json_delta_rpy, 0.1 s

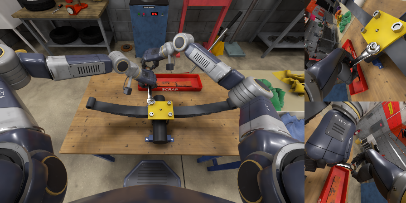R 617 19 218, 28 15 -95, 16 97 20, 16, tips 13 34 122, 26 68 127, 6 63 126, -10 43 56, -22 42 51. L 516 22 164, 28 5 -96, -6 100 4, 0, tips 16 -40 106, 20 -51 108, 7 -45 63, -10 -43 56, -22 -42 51. Base. Head 0 56. Camera 106 0 645, 56 0 -83, 0 -100 0

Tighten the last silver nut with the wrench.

{"right": {"position": {"x": -1.5, "y": -0.8, "z": -0.9}, "grip": 0.01}, "left": {"position": {"x": -2.5, "y": -1.0, "z": -0.1}}}
